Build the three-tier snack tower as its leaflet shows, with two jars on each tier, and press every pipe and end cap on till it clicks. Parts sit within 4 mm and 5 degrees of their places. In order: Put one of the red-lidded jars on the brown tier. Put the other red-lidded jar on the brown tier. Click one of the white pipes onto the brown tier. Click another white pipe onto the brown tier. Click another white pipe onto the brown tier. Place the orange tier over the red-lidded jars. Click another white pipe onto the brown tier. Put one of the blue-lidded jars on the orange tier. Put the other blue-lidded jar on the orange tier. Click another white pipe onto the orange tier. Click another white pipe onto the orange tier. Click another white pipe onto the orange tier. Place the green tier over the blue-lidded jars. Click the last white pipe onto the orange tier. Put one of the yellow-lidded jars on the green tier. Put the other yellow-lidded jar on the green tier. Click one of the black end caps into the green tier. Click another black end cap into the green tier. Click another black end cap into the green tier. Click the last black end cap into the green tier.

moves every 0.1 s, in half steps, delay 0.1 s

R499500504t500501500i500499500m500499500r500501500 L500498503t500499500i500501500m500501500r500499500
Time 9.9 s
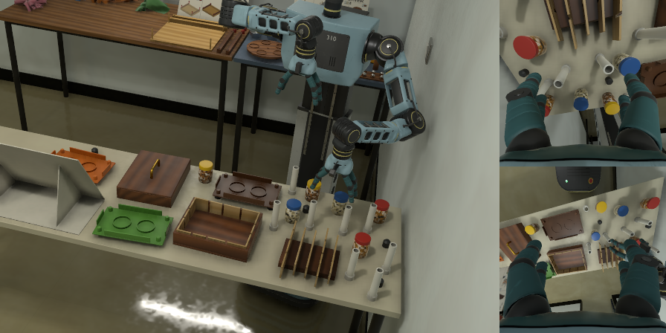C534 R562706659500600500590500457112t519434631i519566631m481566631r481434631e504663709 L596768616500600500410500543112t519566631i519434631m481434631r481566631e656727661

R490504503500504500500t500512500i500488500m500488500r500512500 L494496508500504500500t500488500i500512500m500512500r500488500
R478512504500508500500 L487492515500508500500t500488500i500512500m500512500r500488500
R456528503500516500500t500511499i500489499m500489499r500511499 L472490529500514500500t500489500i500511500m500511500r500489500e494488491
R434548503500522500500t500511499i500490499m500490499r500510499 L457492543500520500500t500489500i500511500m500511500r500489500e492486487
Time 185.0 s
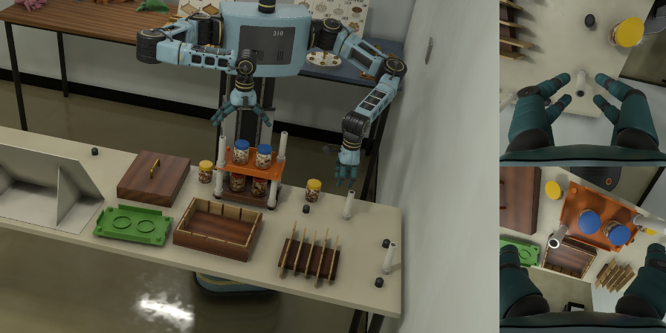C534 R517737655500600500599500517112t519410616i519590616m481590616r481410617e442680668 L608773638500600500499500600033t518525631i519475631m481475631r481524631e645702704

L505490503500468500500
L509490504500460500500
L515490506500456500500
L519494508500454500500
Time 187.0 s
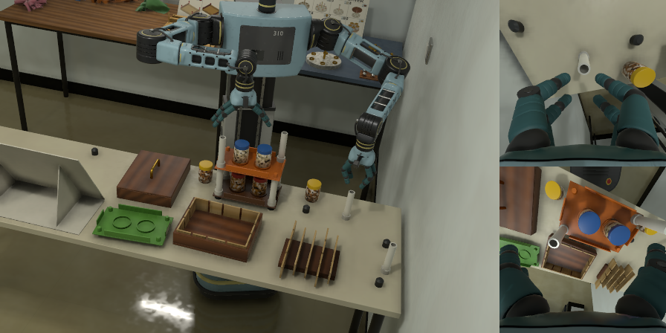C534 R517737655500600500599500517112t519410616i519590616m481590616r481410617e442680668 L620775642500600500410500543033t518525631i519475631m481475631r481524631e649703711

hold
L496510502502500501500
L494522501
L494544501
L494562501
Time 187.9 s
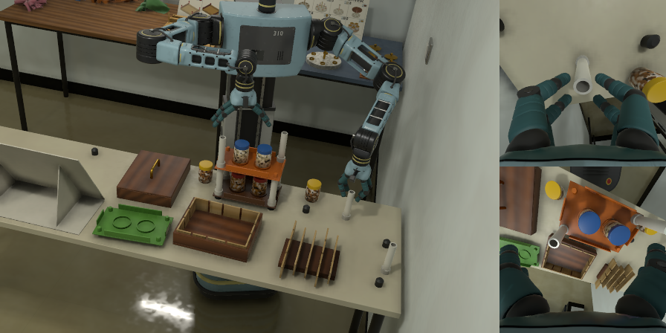C534 R517737655500600500599500517112t519410616i519590616m481590616r481410617e442680668 L619793642499600501410499543033t518525631i519475631m481475631r481524631e645710708

L500566503
L499548504t500494500i500506500m500507499r500495500
L498530503t500498500i500502500m500503499r500499500
L498520503t500496499i500507499m500508498r500493499
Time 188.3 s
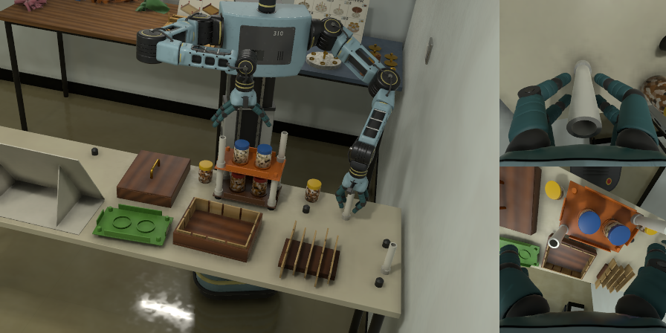C534 R517737655500600500599500517112t519410616i519590616m481590616r481410617e442680668 L619802642499600501410499543028t518522631i519477631m481477631r481523631e642714707

L499510502t500495500i500505500m500505500r500496500
Lt500496500
Lt500496501i500504501m500503501r500497501
Lt500501500i500501500m500503500r500496500
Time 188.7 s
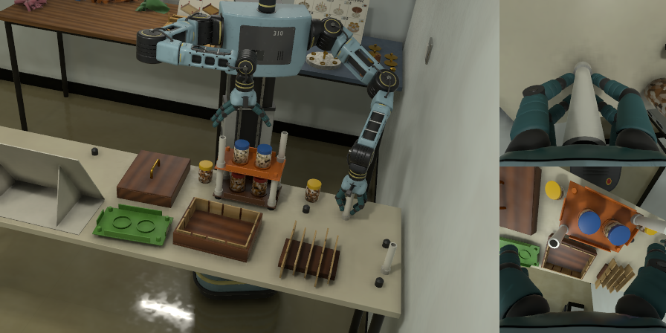C534 R517737655500600500599500517112t519410616i519590616m481590616r481410617e442680668 L619804642500600501410499543020t518518631i519482631m481483631r481518631e641715707

Li500499500m500503500r500496500
Lt500496499i500506498m500504499r500496499
Lt500492498i500512496m500509497r500492497
Lt500489497i500516494m500512495r500489495
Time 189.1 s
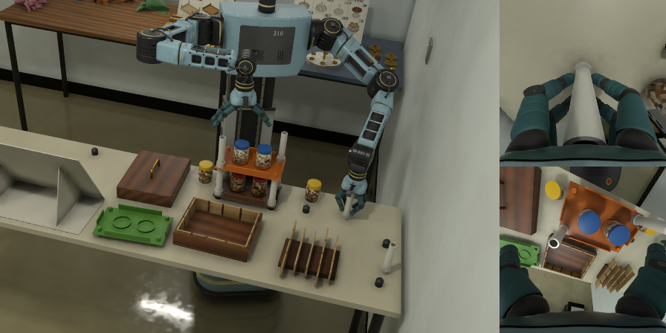C534 R517737655500600500599500517112t519410616i519590616m481590616r481410617e442680668 L619804642500600500410499543017t518517631i519483631m481488630r481513630e641715707

R499500494500496500500 L499490502
R498502482500486500500 L499474502t500489496i500516494m500507497r500493497
R496512461500474500500 L496448499
R492524438500464500500 L489422495
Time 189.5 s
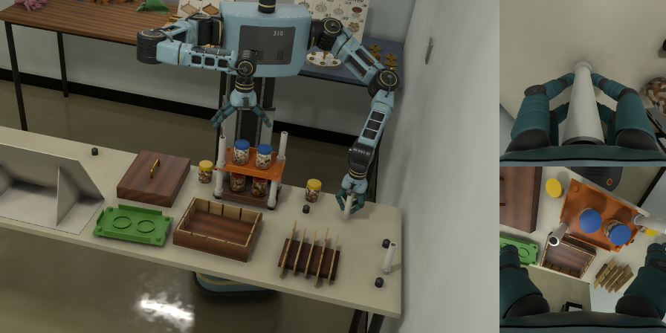C534 R517738652500600500597500523112t519410616i519590616m481590616r481410617e442681668 L619801642500600500410500543016t518516631i519484631m481494627r481507627e642714707

R483540420500456500500 L476402486500496500500
R473554410498454499500 L455392473500490500500
R460564406497452500500 L431394466500480500500
R451570410497452500500 L408404460502472501500
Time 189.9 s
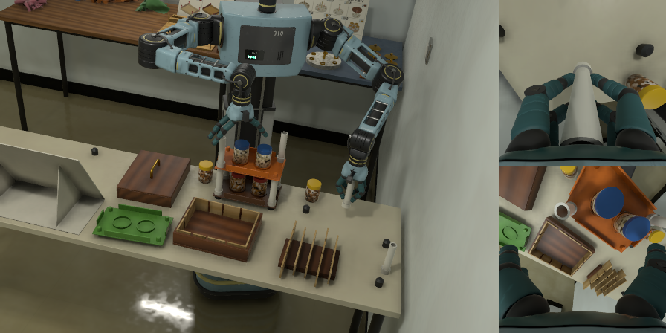C534 R515744640500600501590499544112t519410616i519590616m481590616r481410617e443684667 L615787639500600500408500540016t518516631i519483631m481494627r481507627e644709707

R440572414497452500500 L393416464503466500500
R432574423497452500500e492524504 L381428471503464500500e446484438
R423576432497452500500e487520508 L374438481500462500500
R416576442497450500500 L369446491500462500500
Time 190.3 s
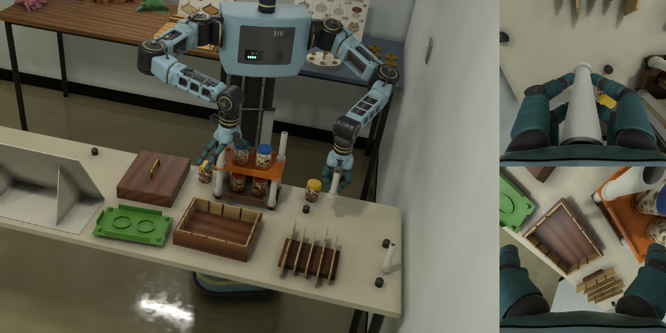C534 R504758624500600501572499569112t519410616i519590616m481590616r481410617e442689667 L595772632500600501402500519016t518516631i519483631m481494627r481507627e636706696

R408574453497450500500 L367454505500462500500
R403574461497452500500 L367460519500462500500
R402570473497452500500 L368466532500462500500
R405566482497452500500 L370470546500462500500
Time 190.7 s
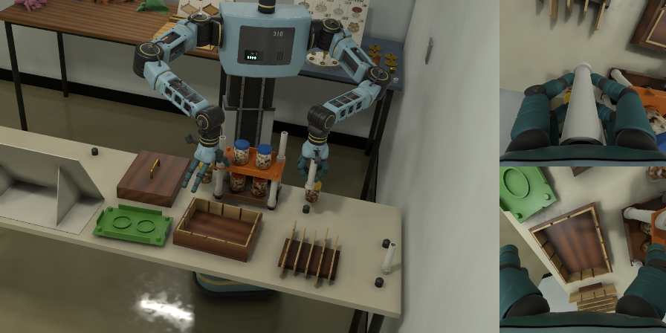C534 R489770617500600501550499587112t519410616i519590616m481590616r481410617e438694670 L573765634500600500400500497016t518516631i519483631m481494627r481507627e626706688

R418556491497454500500 L378476556500462500500
R438546498497462500500 L391484565499462502500
R462530502497472500500 L412492563499464502500
R481516503 L436498553500470503500
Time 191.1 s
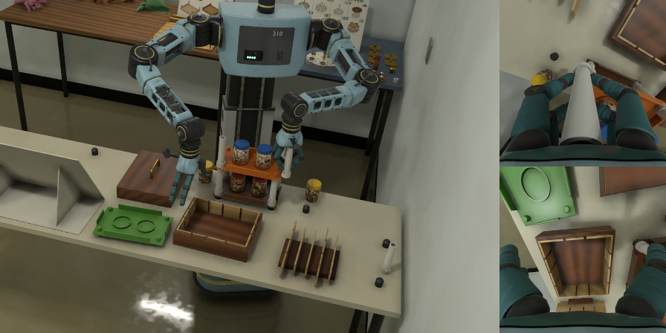C534 R477779615500600500528500596112t519410616i519590616m481590616r481410617e434697673 L554762643500600500403500476016t518516631i519483631m481494627r481507627e618707685

L461502539502478501500
hold
hold
L499500504
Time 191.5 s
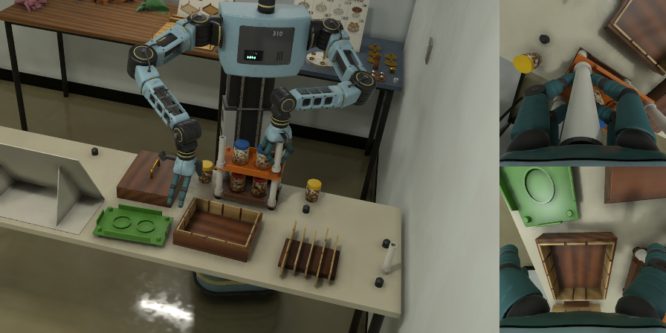C534 R477779615500600500526500597112t519410616i519590616m481590616r481410617e434697674 L548762647500600500406500467016t518516631i519483631m481494627r481507627e616708684

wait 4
L503498502
R503498502
L505498503
hold
L503500502
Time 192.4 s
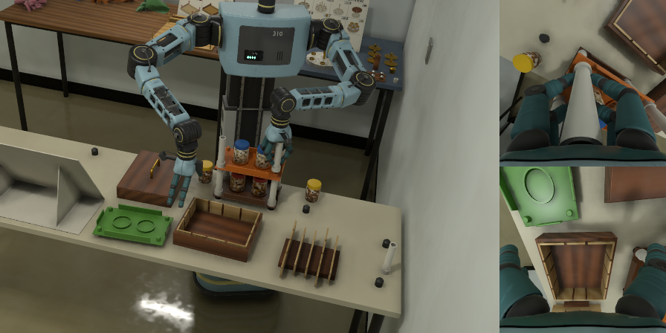C534 R477779615500600500526500597112t519410616i519590616m481590616r481410617e434697673 L549762647500600500406500467016t518516631i519483631m481494627r481507627e616709684

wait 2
L503504502
L503508502498500499500
L503514502
L502518504
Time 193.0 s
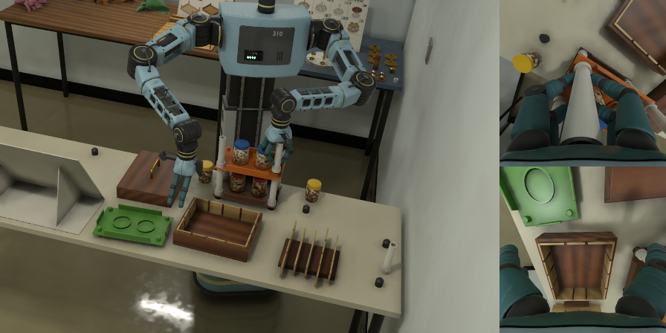C534 R477779615500600500526500597112t519410616i519590616m481590616r481410617e434697673 L549763647500600500406500467016t518516631i519483631m481494627r481507627e616709684

L502520504
L502520504
L502514504
hold
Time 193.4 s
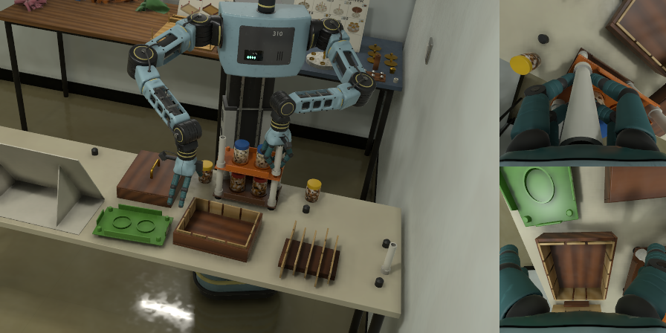C534 R477779615500600500526500597112t519410616i519590616m481590616r481410617e434697673 L549767647500600500406500467016t518516631i519483631m481494627r481507627e616710685

L502502501
hold
hold
hold
L500510503
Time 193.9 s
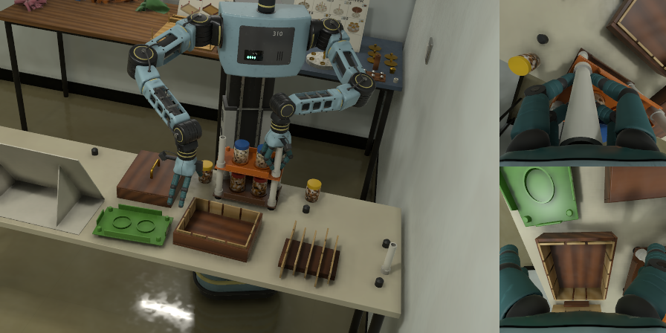C534 R477779615500600500526500597112t519410616i519590616m481590616r481410617e434697673 L549768647500600500406500467016t518516631i519483631m481494627r481507627e616710685

L500522503
L502528504
L502526504
L502522504
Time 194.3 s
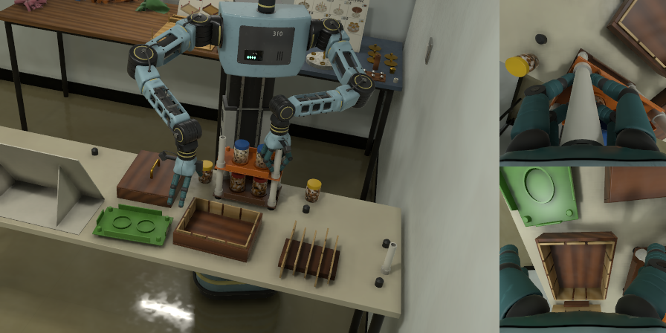C534 R477779616500600499526500597112t519410616i519590616m481590616r481410617e434697673 L549770647500600499406500467016t518516630i519483631m481494627r481507627e615711685

hold
hold
L503506502
L503496502
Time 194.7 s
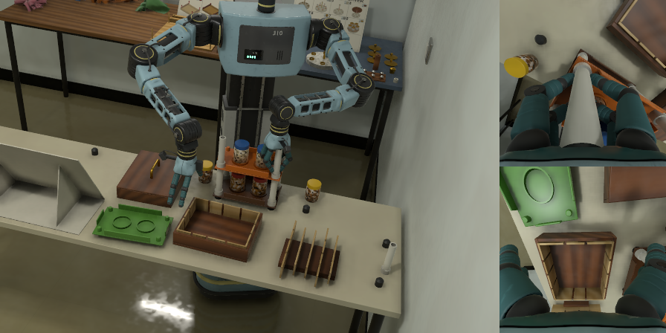C534 R477779616500600499526500597112t519410616i519590616m481590616r481410617e434697673 L549770647500600499406500467016t518515630i519483631m481494627r481507627e615711685

R502498501 L503488502
L503482502
L502482504
hold
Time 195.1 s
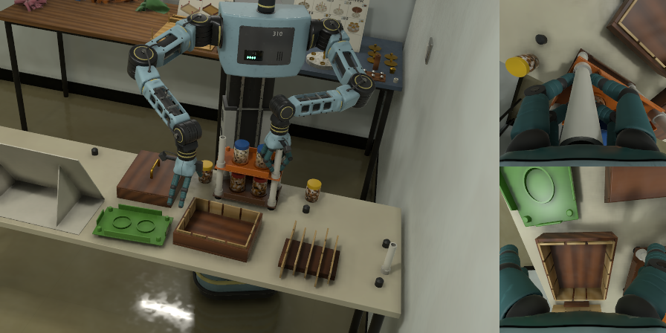C534 R477780615500600500526500597112t519410616i519590616m481590616r481410617e434697673 L549769647500600500406500467016t518516630i519483631m481494627r481507627e616711685

hold
hold
hold
L502508501
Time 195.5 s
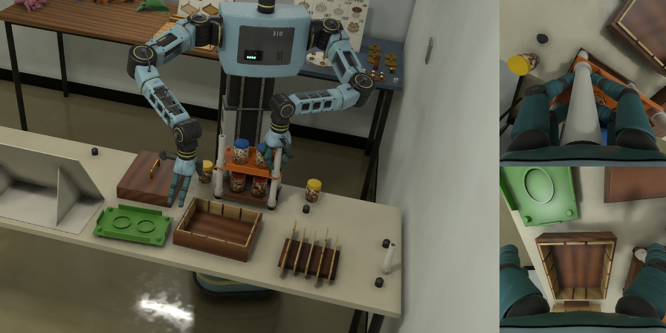C534 R477779615500600500526500597112t519410616i519590616m481590616r481410617e434697674 L549768648500600500406500467016t518516631i519483631m481494627r481507627e616710685

L502516501t500493498i500512496m500503499r500497499
L502516501t500497500i500504499m500501500r500499500
Lt500501500i500499500m500499500r500501500
Lt500503500i500497500m500497500r500503500
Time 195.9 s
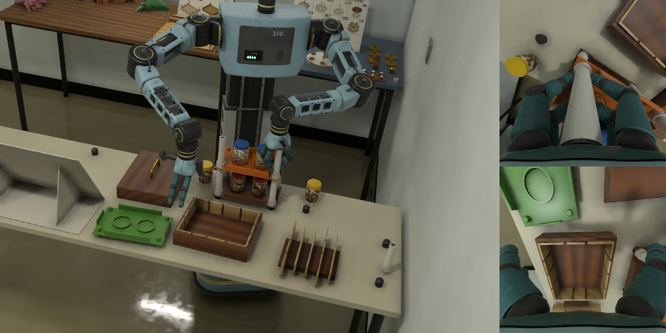C534 R477779616500600500526500597112t519410616i519590616m481590616r481410617e434697674 L549770647500600500406500467017t518516631i519482631m481494628r481507628e615711685

Lt500505500i500495500m500495500r500505500
Lt500509500i500492500m500486502r500512502
Lt500506500i500494500m500486503r500513503
Li500497500m500488503r500511503
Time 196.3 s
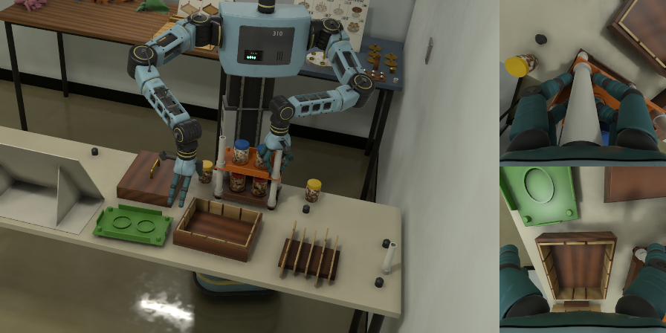C534 R477779615500600500526500597112t519410616i519590616m481590616r481410617e434697673 L549770647500600500406500467030t518523631i519476631m481485629r481515629e615711685

Lr500507501
Lt500502501m500496501r500504501
hold
L500498503t500503501m500498500
L502494504r500501500
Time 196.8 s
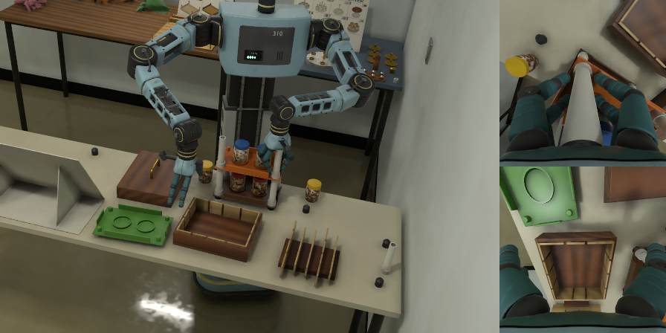C534 R477779616500600500526500597112t519410616i519590616m481590616r481410617e434697673 L549770647500600500406500467032t518524631i519475631m481476631r481524631e615711685

L500480503t500504500
L500462503
L500434503t500500499
L502410504t500498500
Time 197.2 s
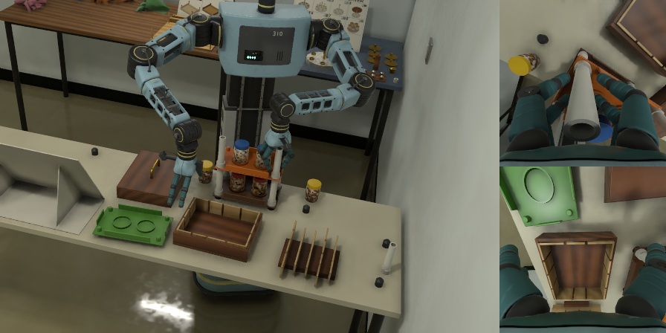C534 R477779615500600500526500597112t519410616i519590616m481590616r481410617e434697674 L549766647500600500406500467036t518527631i519475631m481475631r481525631e616710685

L503386502
L508374503
L527382507
L555404512501498498500e541444507
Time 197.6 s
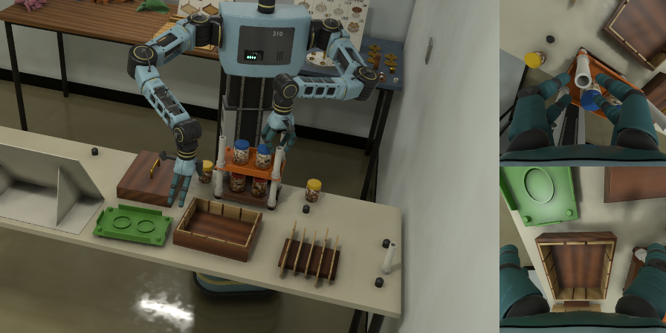C534 R477779616500600500526500597112t519410616i519590616m481590616r481410617e434697674 L549748647500600499406500467034t518525631i519475631m481475631r481525631e617703683

L589448519501496498500e573460529
L614488521500492500500e590480549
L629520525502488501500e601498566
L632536524502482501500e598506576
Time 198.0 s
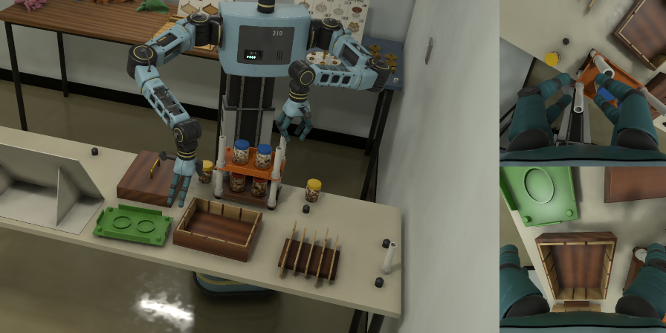C534 R477779616500600500526500597112t519410616i519590616m481590616r481410617e434697673 L563740650500600499407500464034t518525631i519475631m481475631r481525631e627697687

L632546524503480500500e589510582
L629550525501480498500
L629554525501480498500
L628556523501480498500
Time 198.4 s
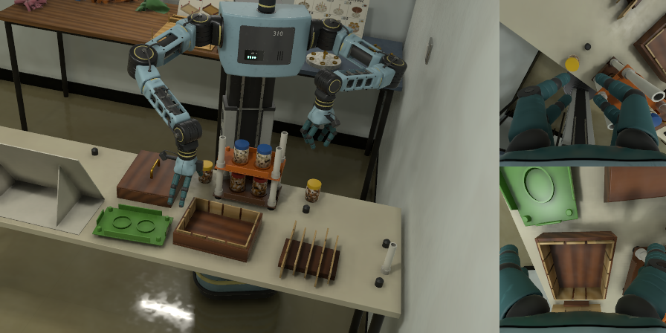C534 R477779616500600500526500597112t519410616i519590616m481590616r481410617e434697674 L587749654500600499412499453034t518525631i519475631m481475631r481525631e646698704

L625558524500480500500
L623558523500480500500
L616558523500480500500
L604556519501480498500
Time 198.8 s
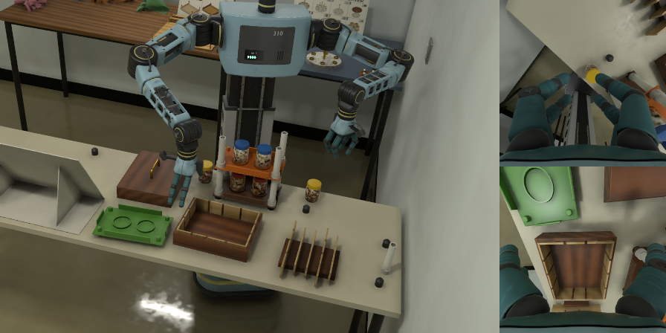C534 R477779616500600500526500597112t519410616i519590616m481590616r481410617e434697673 L605757657499600500417499444034t518525631i519475631m481475631r481525631e653698716

L581548517501482498500
L558538511500486497500
L531522507
L514510505498496499500
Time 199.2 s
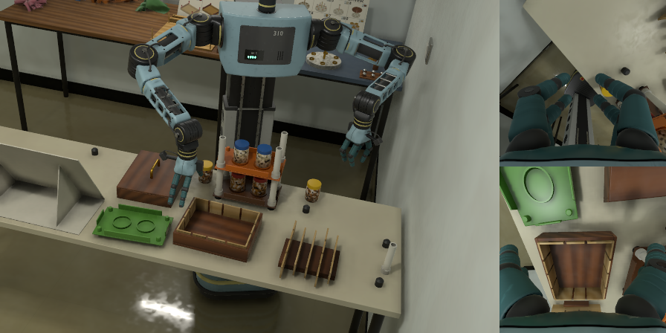C534 R477779616500600500526500597112t519410616i519590616m481590616r481410617e434697673 L619765659500600500423500437034t518525631i519475631m481475631r481525631e656698725

hold
hold
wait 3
L497498500
hold
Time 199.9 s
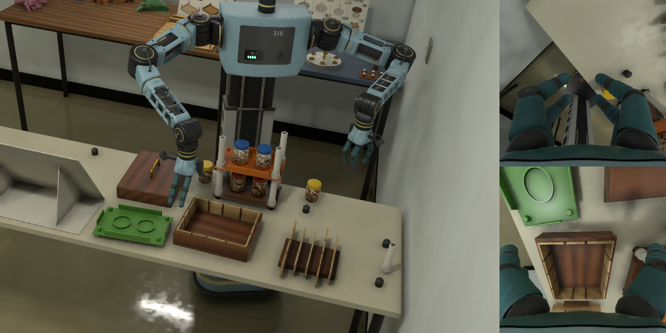C534 R477779616500600500526500597112t519410616i519590616m481590616r481410617e434697673 L620766660500600500423500436034t518525631i519475631m481475631r481525631e657698726

hold
hold
B501500499
B506501493
B516502481
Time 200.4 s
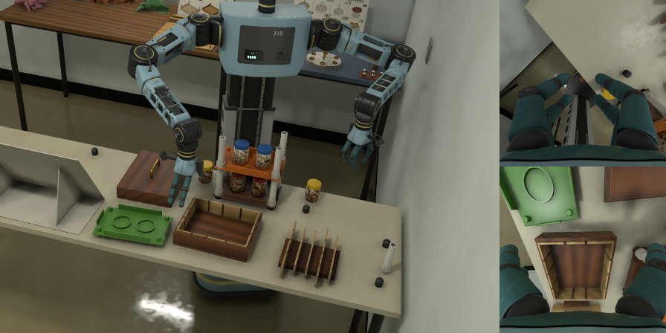C534 R477779616500600499526500597112t519410616i519590616m481590616r481410617e434697673 L619766659500600499423500436034t518525631i519475631m481475631r481525631e657698724

B528503466
B538504454
L497502493 B545504445
B550504440
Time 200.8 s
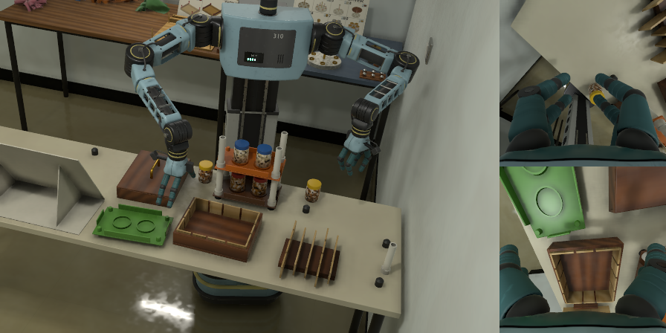C534 R468779611500600499534501594112t519410616i519590616m481590616r481410617e430697672 L613765642500600499418499443034t518525631i519475631m481475631r481525631e656698704

B551505439
B548505442
B542504449
B534503459
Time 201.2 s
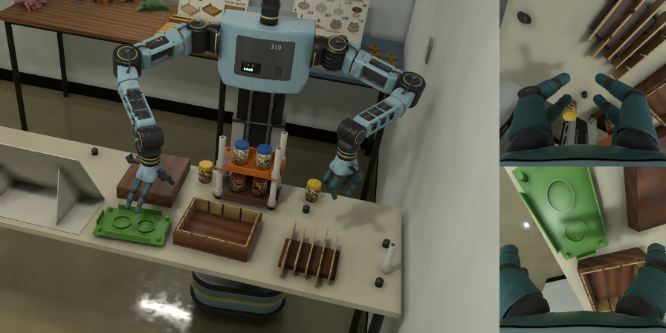C534 R446780602500600500552500586112t519410616i519590616m481590616r481410617e419697670 L595766605500600500409500460034t518525631i519475631m481475631r481525631e648698655

B524502471
R501496506500500500500 B513501485
R501496506
hold
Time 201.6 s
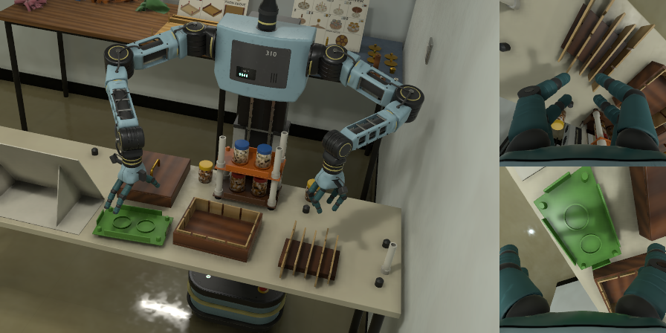C534 R437780600500600500558500582112t519410616i519590616m481590616r481410617e416697670 L585766592500600500406500466034t518525631i519475631m481475631r481525631e644698642

hold
hold
L498502496
hold
